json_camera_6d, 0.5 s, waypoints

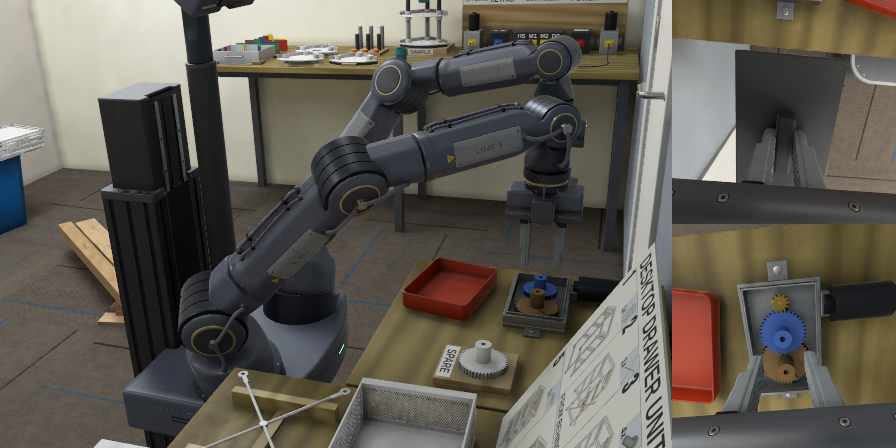R 327 55 1165, 5 92 38, 94 9 -33, 38. L 388 -77 1335, 5 92 38, -94 -9 33, 15. Base. Camera 598, -5 -92 -38
{"right": {"position": [0.327, 0.055, 1.165], "rotation": [0.342, -0.373, 0.862, 0.938, 0.089, -0.334], "gripper": 0.038}, "left": {"position": [0.388, -0.077, 1.335], "rotation": [-0.342, 0.373, -0.863, -0.939, -0.087, 0.334], "gripper": 0.015}, "base": [0.000, 0.000, 0.000]}

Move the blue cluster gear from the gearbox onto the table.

{"right": {"position": [0.333, 0.089, 1.193], "rotation": [0.342, -0.374, 0.862, 0.939, 0.089, -0.334], "gripper": 0.038}, "left": {"position": [0.388, -0.078, 1.335], "rotation": [-0.342, 0.373, -0.863, -0.939, -0.087, 0.334], "gripper": 0.000}, "base": [0.000, 0.000, 0.000]}
